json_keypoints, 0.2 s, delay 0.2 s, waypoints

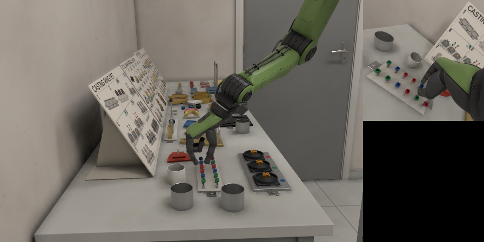R 399 -399 34, 0 0 -100, 80 -60 0, 7, tips 15 31 124, 16 62 125, 6 43 74, -10 40 66. Base. Camera 985 229 406, -61 -74 -28, -76 65 -4
{"arm": {"points": [398.8, -398.9, 153.8, 387.9, -390.7, 33.8, 409.1, -406.8, 33.7], "thumb": [14.9, 31.1, 124.2], "index": [15.7, 62.0, 125.2], "middle": [6.4, 43.5, 74.0], "ring": [-10.2, 40.5, 65.9]}, "base": [0.0, 0.0, 0.000]}

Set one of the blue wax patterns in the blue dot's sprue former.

{"arm": {"points": [399.0, -399.2, 154.1, 390.8, -392.9, 34.1, 406.8, -405.0, 34.0], "thumb": [14.9, 35.6, 124.2], "index": [15.7, 58.5, 125.1], "middle": [6.2, 43.5, 73.7], "ring": [-10.2, 41.0, 65.4]}, "base": [0.0, 0.0, -0.001]}
